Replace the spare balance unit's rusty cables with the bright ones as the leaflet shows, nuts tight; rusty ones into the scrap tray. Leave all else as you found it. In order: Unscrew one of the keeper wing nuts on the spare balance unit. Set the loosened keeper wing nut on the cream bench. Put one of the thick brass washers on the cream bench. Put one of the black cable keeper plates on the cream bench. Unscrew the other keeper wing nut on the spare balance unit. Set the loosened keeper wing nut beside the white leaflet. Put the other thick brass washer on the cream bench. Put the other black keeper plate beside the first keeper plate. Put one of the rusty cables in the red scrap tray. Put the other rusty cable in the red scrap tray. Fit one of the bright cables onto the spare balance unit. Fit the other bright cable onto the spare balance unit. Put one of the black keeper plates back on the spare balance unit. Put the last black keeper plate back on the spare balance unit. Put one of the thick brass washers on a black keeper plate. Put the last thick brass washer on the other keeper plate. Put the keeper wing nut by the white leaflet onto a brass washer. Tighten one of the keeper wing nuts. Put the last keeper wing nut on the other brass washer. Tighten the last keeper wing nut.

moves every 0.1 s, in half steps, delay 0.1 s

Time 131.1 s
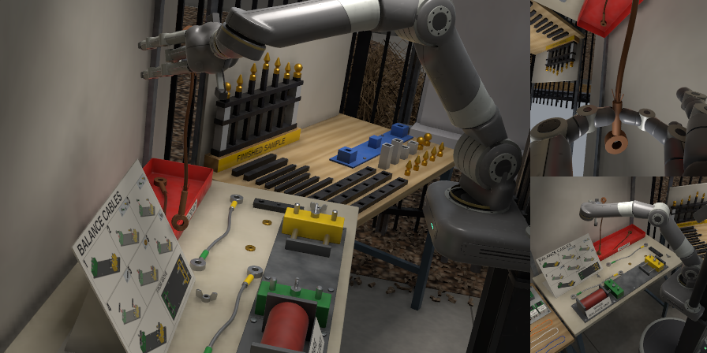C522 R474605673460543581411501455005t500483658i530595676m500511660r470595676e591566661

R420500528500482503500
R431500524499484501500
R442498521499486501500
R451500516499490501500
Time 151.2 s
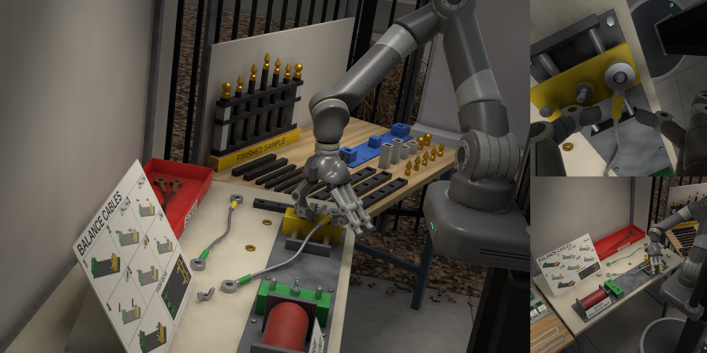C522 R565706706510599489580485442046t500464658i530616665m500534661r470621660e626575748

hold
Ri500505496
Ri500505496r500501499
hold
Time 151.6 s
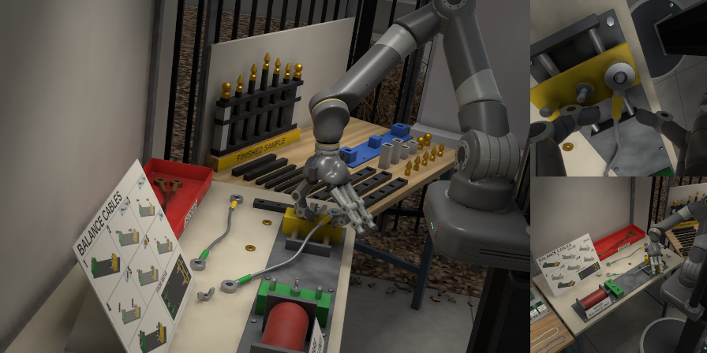C522 R565706706510599489580485442048t500463658i530621660m500534661r470624657e626575748

R500490500
R500472500
R489464488
R474470466500496500500
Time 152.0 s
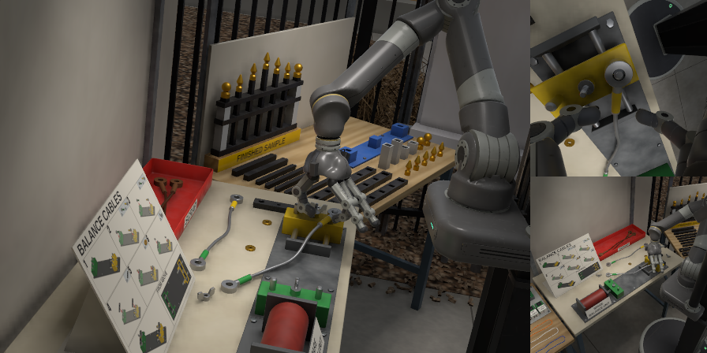C522 R565703706510599489580486442048t500463658i530624657m500534661r470624657e628573747

R454486443501492499500
R440504426503490500500
R431516415501488501500
R428520409501488501500e394534475
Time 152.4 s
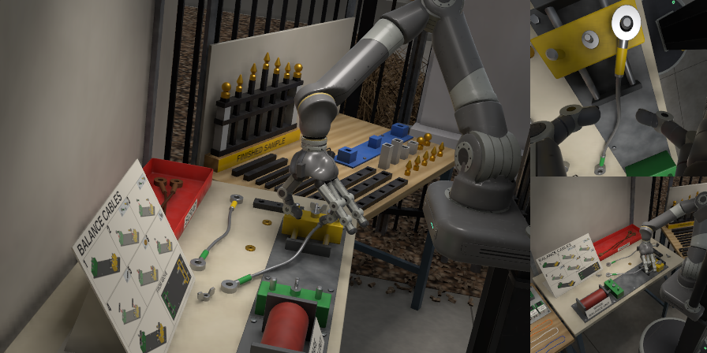C522 R554700692511599491583486447048t500463658i530625657m500534661r470624657e617573743

R426520408501488501500e394538465
R426518408503486503500e399536454
R428518409503486503500
R432518413502488504500
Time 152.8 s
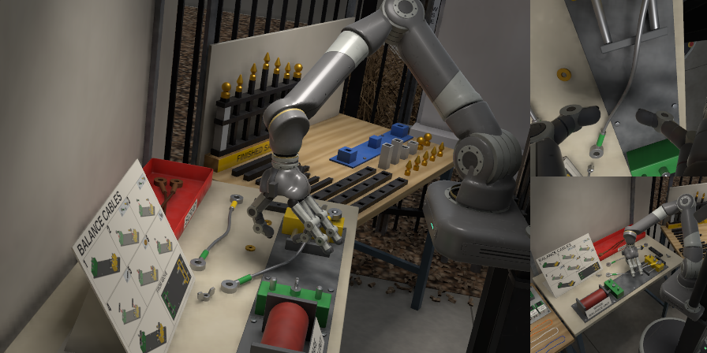C522 R540704674511599493588487454048t500463658i530625657m500534661r470624657e593582735

R440516423502490504500
R449512436500492503500
R460510451500494503500
R473506468500496503500
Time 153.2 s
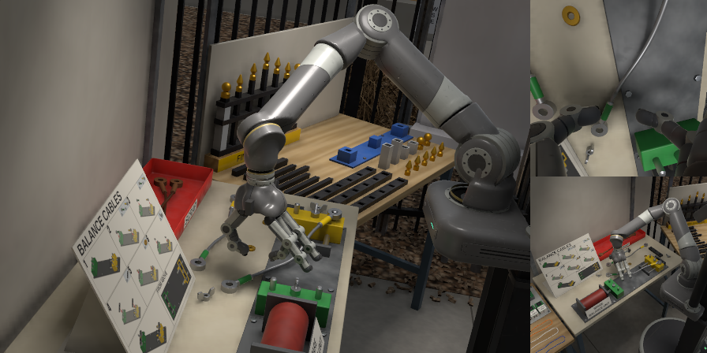C522 R525708655511599496592488462048t500463658i530625657m500534661r470624657e576589722

R485504481500496503500
R494502492
hold
hold
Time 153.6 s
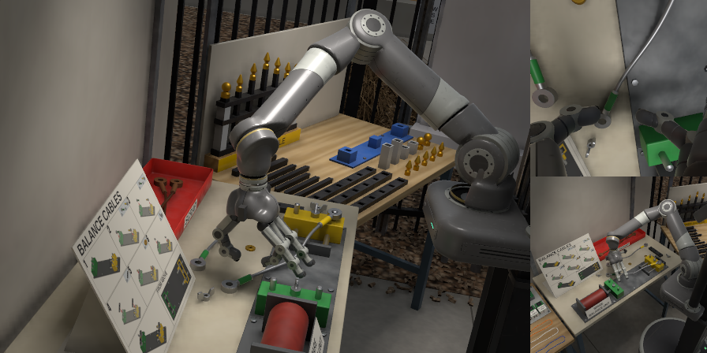C522 R522709651510599496593489464048t500463658i530625657m500534661r470624657e572591718

Rt500503500m500497500
R499500501501502501500t500505500m500496500
R499502504502502504500
R499504504502500504500m500494500
R499508504502500504500t500506500m500494500
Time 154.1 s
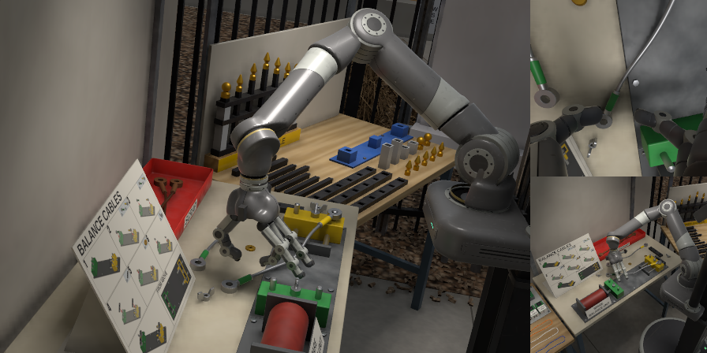C522 R522709651508600497592491463041t500466658i530625657m500531661r470624657e573591718

R497516503502502504500t500506500e499506504
R497524503m500494500e493514505
R500528503500500503500t500503500m500494500e492514501
R500532503t500503500m500494500e490514499
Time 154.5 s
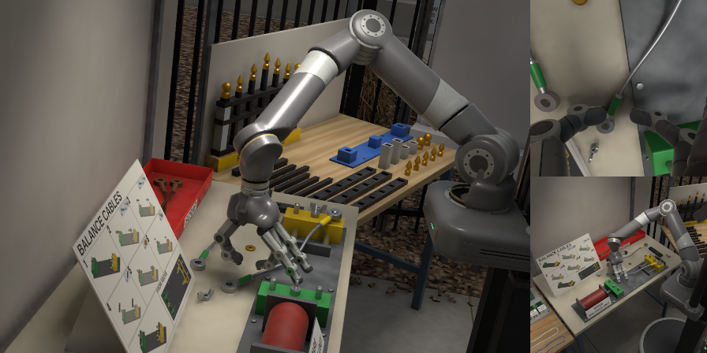C522 R521713652506600498592494462030t500472658i530625657m500525660r470624657e572592718

R500532500t500503500m500494500e489518498
R500526500t500504500m500494500e489516498
R500520500t500504499m500494499
R500512500t500505499m500494499
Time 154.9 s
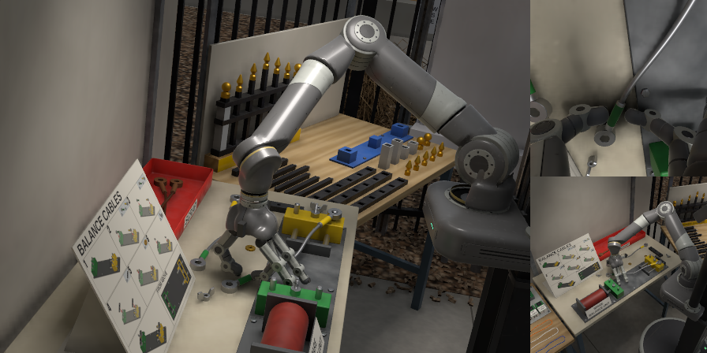C522 R521720652505600498592495462020t500475659i530625657m500518661r470624657e570596718

Rt500505500m500495500
Rt500504500m500495500
Rt500505500m500499500
Rt500502498i500499501m500495497r500499501
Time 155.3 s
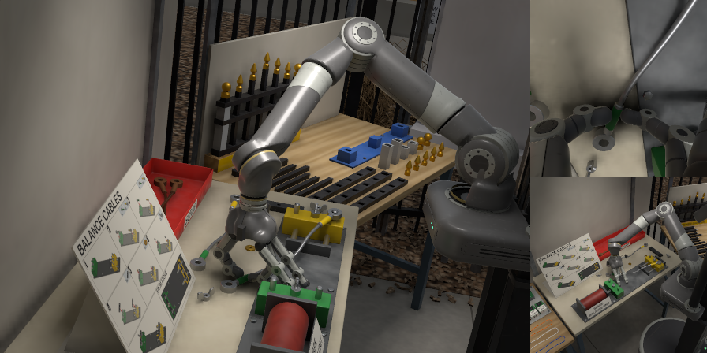C522 R521721652505600498593495462010t500479659i530625657m500513661r470624657e569596718

Rt500507495i500495504m500488492r500495504
Rt500511492i500493506m500480487r500493506
Rt500512492i500493506m500480486r500492506
Rt500513493i500492506m500479487r500492506
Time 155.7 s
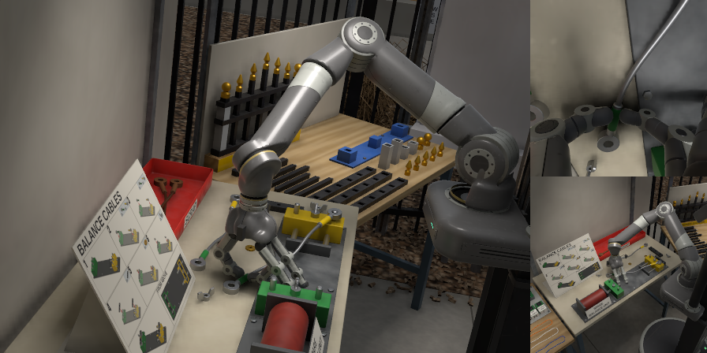C522 R521721652505600498592495462008t500480658i530622659m500511660r470622659e569597718

R501498501i500492506r500492506
Ri500492506r500492505
Rt500513493i500492505r500492505
R499500501i500492505r500492505
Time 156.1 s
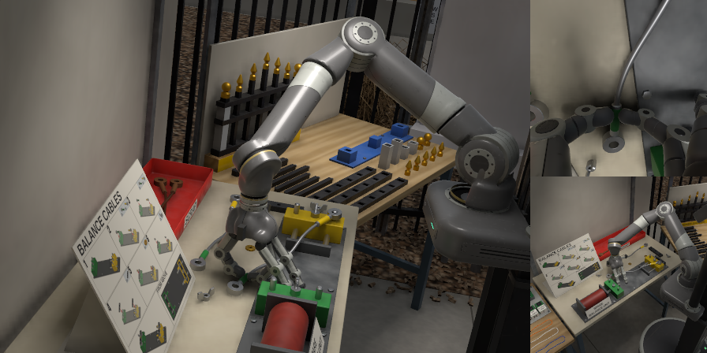C522 R522721652505600498592495462005t500481657i530614666m500510660r470613666e569596718

R499500501i500492505r500492505
R499500501501500501500i500492505r500492505
R499500501i500492505r500492505
Ri500492505r500492505
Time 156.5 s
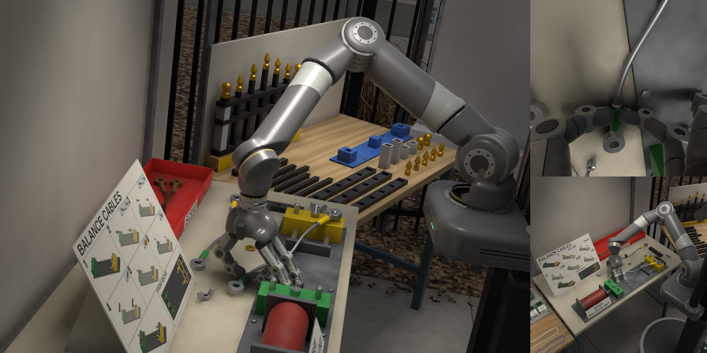C522 R522720652506600498592493462005t500481657i530609669m500510660r470608669e569597718

R497500503
R497494503i500493504r500492505
R497488503m500479486r500492505
R499480501
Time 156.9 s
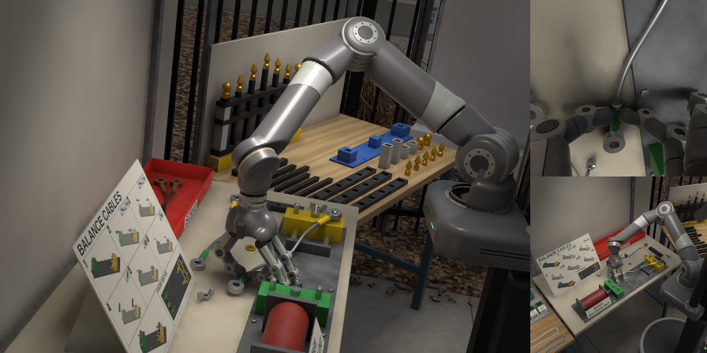C522 R522719652506600497592493462005t500482657i530605672m500510660r470604672e570596718

R500470500i500496502r500496502
R501466501
R501468501
R501474501i500498501r500499500
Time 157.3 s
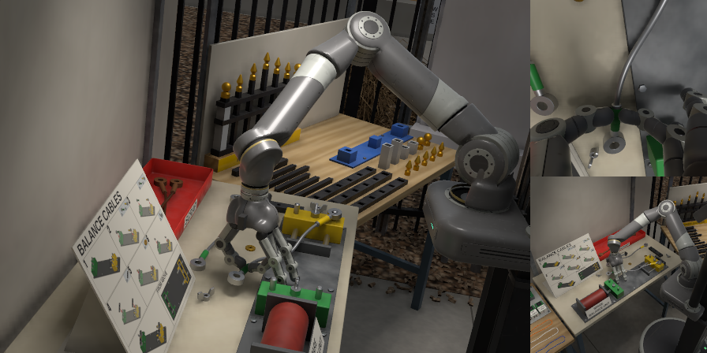C522 R521714652505600498592495462005t500482657i530599675m500510660r470597676e572592718

R501482501
R501490501
Ri500498500m500479485r500498500
hold
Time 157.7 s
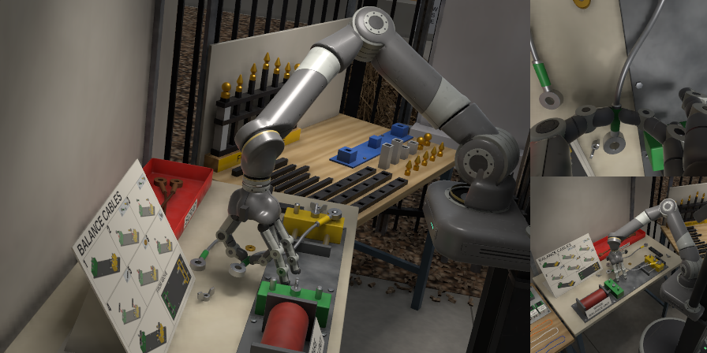C522 R521710652505600498592495462005t500482657i530598675m500510660r470596676e574590718

hold
R514488496500498500500i500499501
R529476491500496497500
R543464485498492496500e519480506
R553458483500490494500e524474506
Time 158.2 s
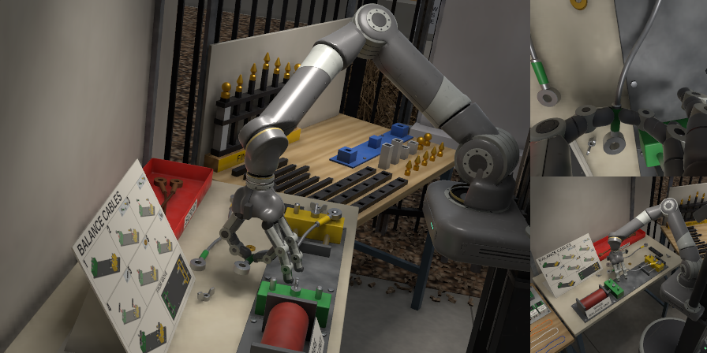C522 R524707651505600498593494464005t500482657i530596676m500510660r470594676e575587718

R560454481500488494500e528468501
R567454476500488494500e528468498
R569462470501488493500e521474494
R569470465499488492500
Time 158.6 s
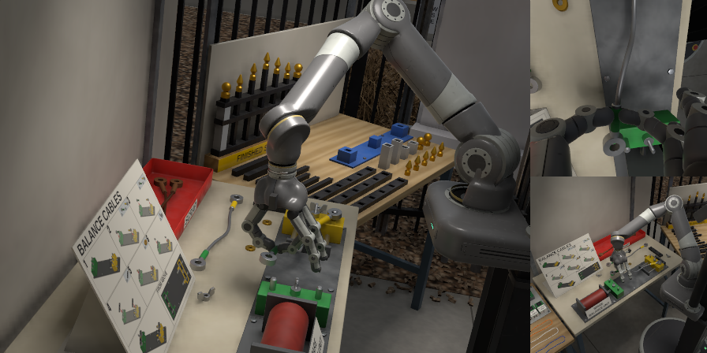C522 R535699647508600498595492471005t500481657i530595677m500510660r470594676e582581719

R568482459499486492500
R570490457499486492500
R563500459501488493500
R550508464500490494500
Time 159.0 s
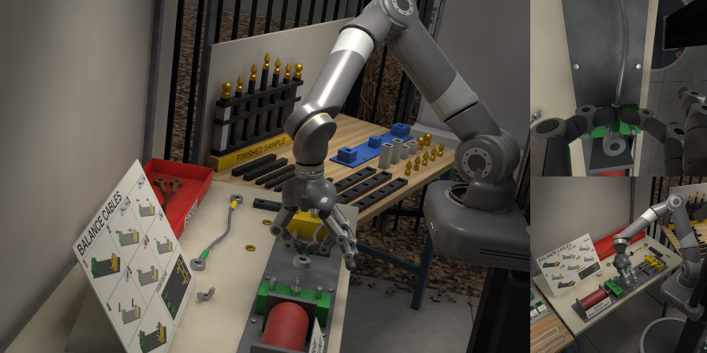C522 R553693638514599499597486482005t500481657i530595677m500510660r470594676e584577716

R530516478
R512520492500498497500t500512494
R504512498
hold
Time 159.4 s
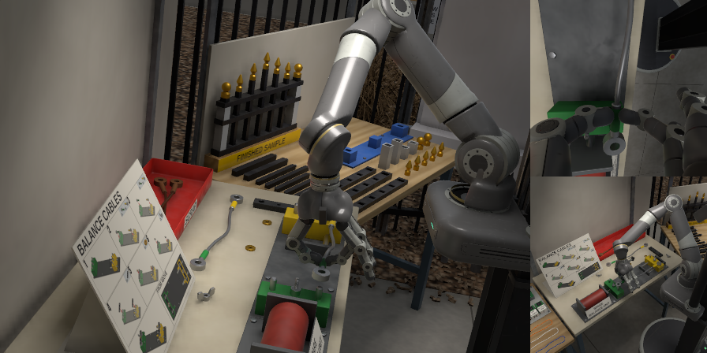C522 R560696633516599500598484486005t500481657i530595677m500510660r470594676e581578712

R501498499
hold
hold
R499500499503500500500
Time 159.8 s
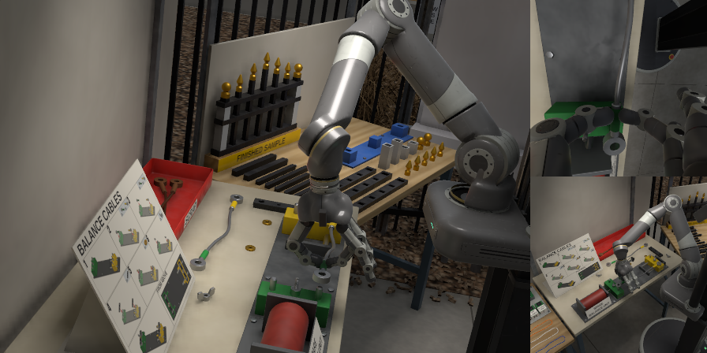C522 R561697633517599500598483487005t500482658i530595677m500510660r470594676e581578712

R500502497506500500500
R500508497
R499514499503500500500
R500516500
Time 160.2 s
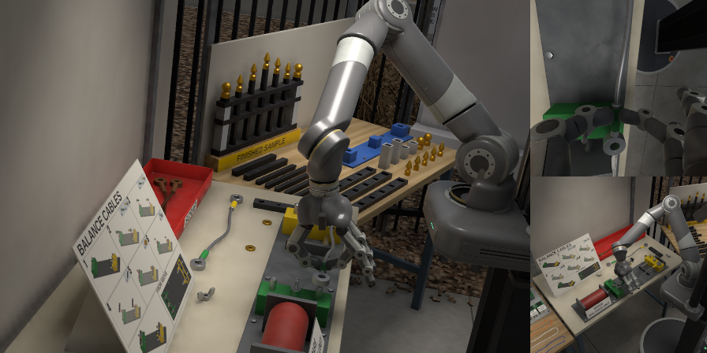C522 R561698633517599502598483486005t500482658i530595677m500510660r470594676e580579710

R500518500
R500520500
R500520500m500478484
R500518500
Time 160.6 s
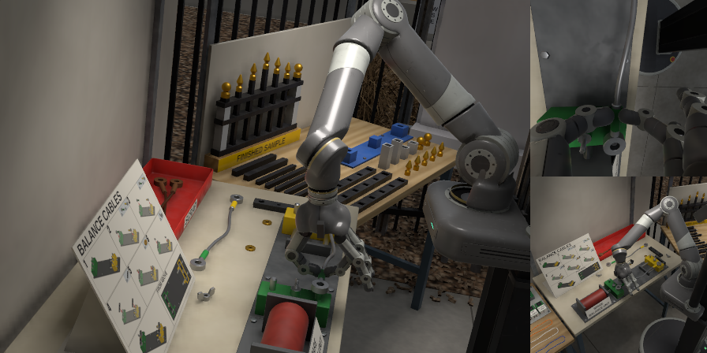C522 R560703633517598503598483486005t500482658i530595677m500510660r470594676e577581709

R500516500
R500510500
R500506500
hold
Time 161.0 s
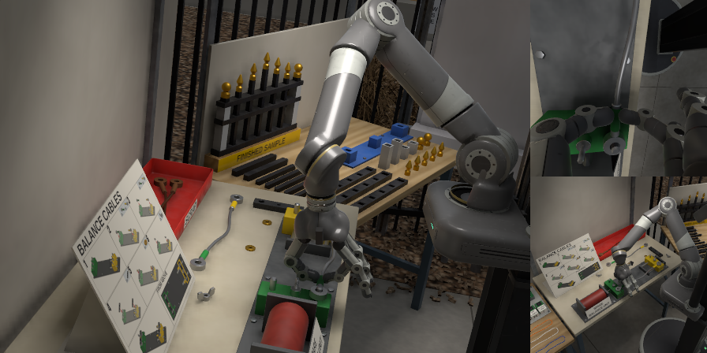C522 R560706633517598503598483486005t500482658i530595677m500510660r470594676e575582708

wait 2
Rt500506497m500488492
Rt500500499m500499500
Rt500498500m500501500
Rt500497500m500503500
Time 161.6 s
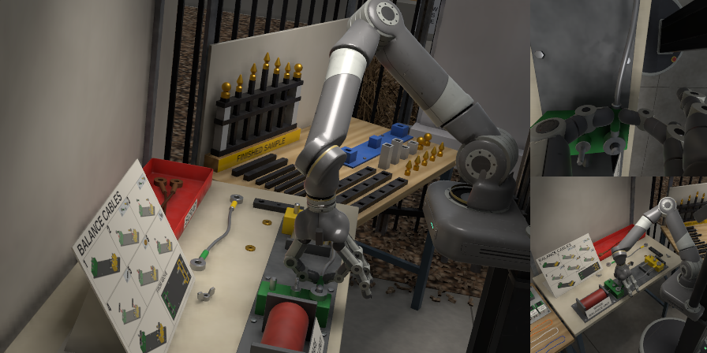C522 R560706633517599503598484486005t500481658i530595677m500510660r470594676e575582708

Rt500496500m500504500
Rt500490500i500513493m500514500r500513494
Rt500490501i500520488m500515500r500520489
Rt500493501i500522486r500517490
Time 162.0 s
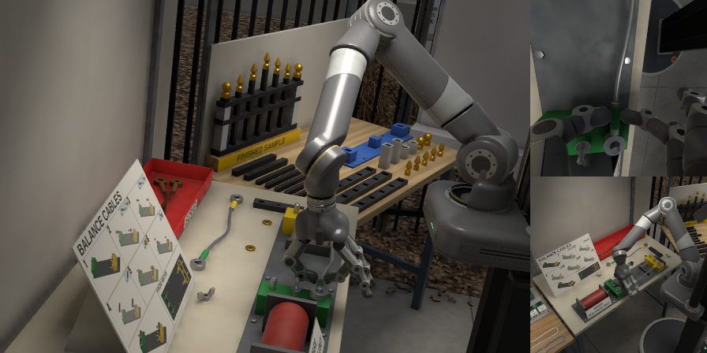C522 R560706633517599503598484486015t500477658i530597676m500515661r470596675e575582708

Ri500516489r500516489
Rt500499500i500511491r500513491
Ri500507494r500510492
Rr500505496
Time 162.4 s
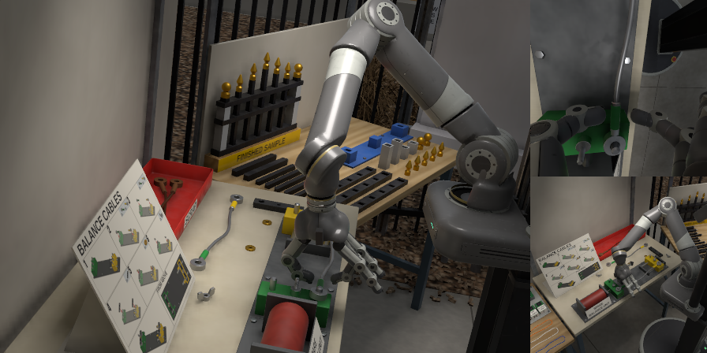C522 R560706633517599503598484486033t500470658i530619662m500527660r470616663e575582708

Rr500502498
hold
Ri500501499r500501499
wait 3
R500488500e503500508
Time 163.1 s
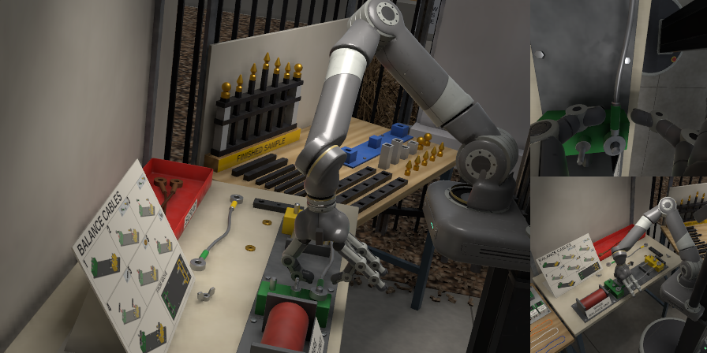C522 R560706633517599503598484486034t500470658i530624657m500527661r470624657e575582708

R500468500
R485464514500504500500
R457474531500512503500
R428492551499520504500
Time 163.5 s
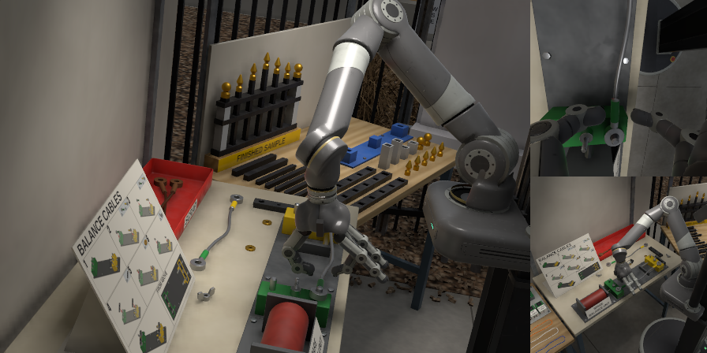C522 R559701634517599502598484485034t500470658i530625657m500527661r470625657e578580710

R409510564499526504500
R401520570499530507500
R398524573501530508500e492526530
R398524573502530507500e487530526
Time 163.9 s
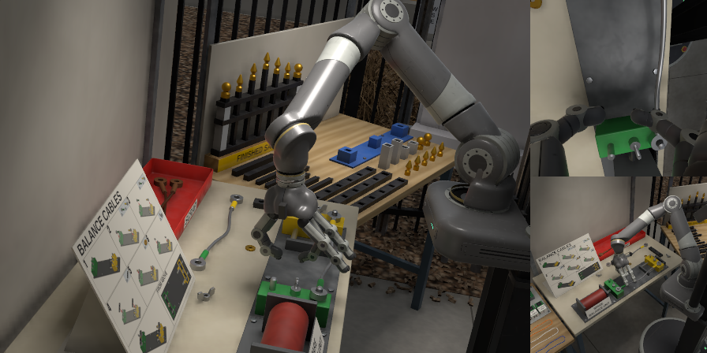C522 R543701644514599499594486470034t500470658i530625657m500527661r470625657e579582717

R395524573503530508500e486530519
R398522570502530510500
R402522568502528510500
R410520562503526508500
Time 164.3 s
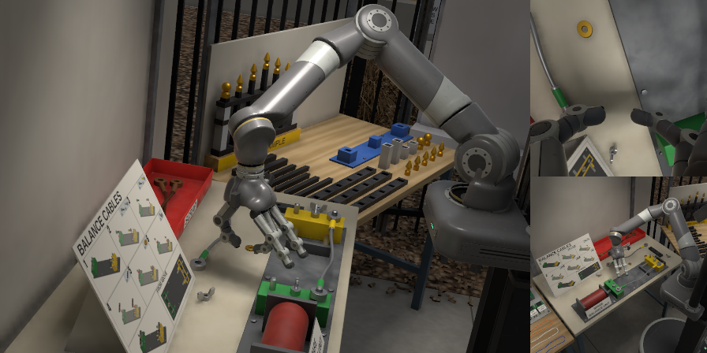C522 R517707662508600497584492446034t500470658i530625657m500527660r470625657e576590722

R422516551503522505500
R443512537503516505500
R462508525502510507500
R477504514502506504500
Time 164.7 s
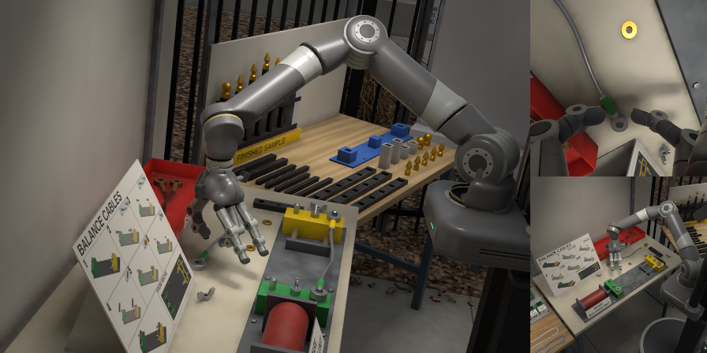C522 R501711673504600498574495433034t500470658i530625657m500527660r470625657e571596722

R492502506
hold
R500498500
hold
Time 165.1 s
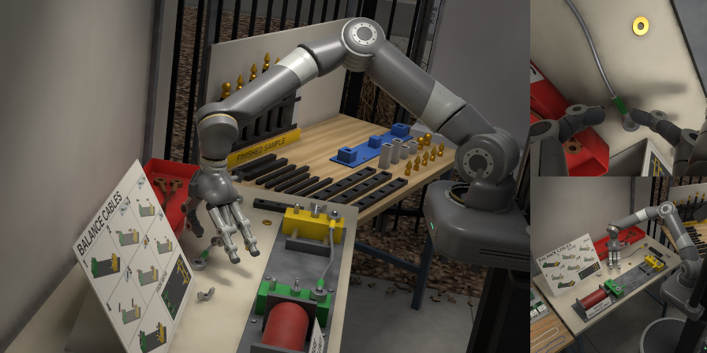C522 R496712676503600498572497430034t500470658i530625657m500527660r470625657e571597722

hold
R500512500t500505500m500495500
R500526500500502500500e493520507
R500534500t500505500m500494500
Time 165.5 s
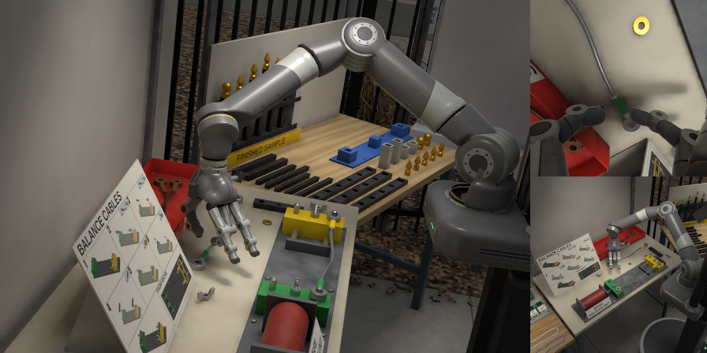C522 R496712676502600498572497430033t500470658i530625657m500526660r470625657e570598722

R500534500t500504500m500494500
R501530499m500494500
R501524499t500503500m500494500
R500514500t500504500m500494500
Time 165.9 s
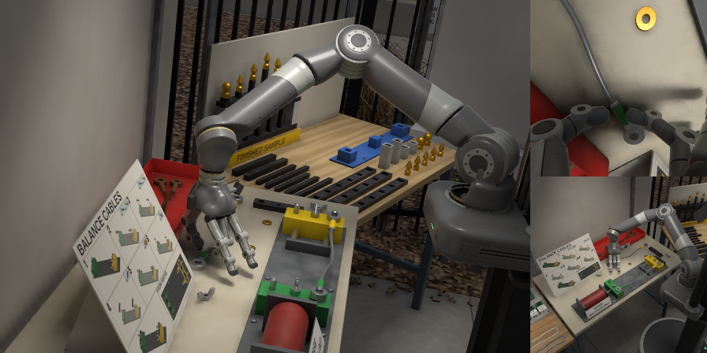C522 R496719676502600498571497430021t500475658i530625657m500520661r470625657e568602722

R500506500t500504500m500494500
Rt500504499m500499499
Rt500504497i500497502m500493495r500498502
Rt500508494i500493506m500485490r500493506
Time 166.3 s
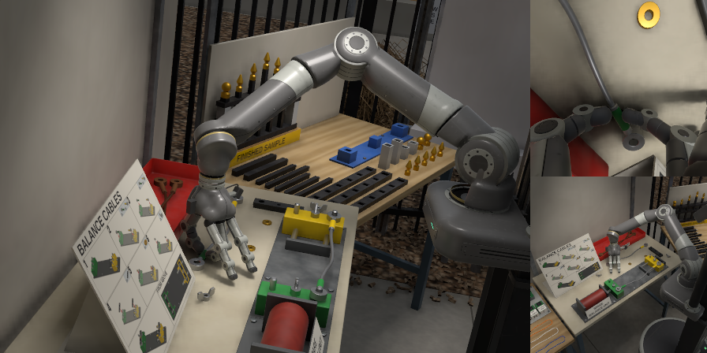C522 R496722676502600498571497430013t500478659i530625657m500515661r470625657e568603722

Rt500512492i500493506m500479486
Ri500492506m500481489r500492506
R500498500t500512494i500492506m500481489r500492506
Ri500492506m500481490r500492506
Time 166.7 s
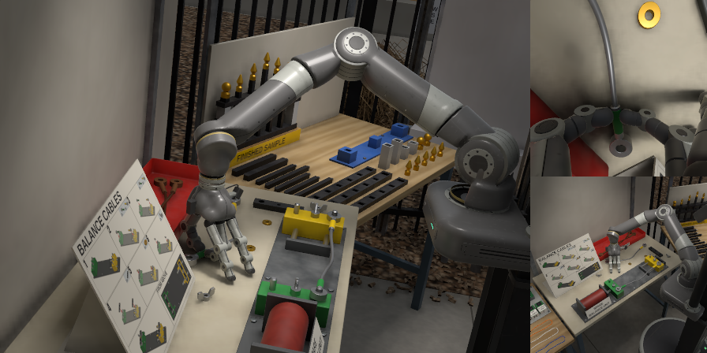C522 R496722676502600498571497430007t500481656i530617663m500511658r470618663e568603722

R500498500i500492505r500492505
R500496500t500512494i500492505r500492505
Ri500492505m500482488r500492505
Ri500492505r500492505
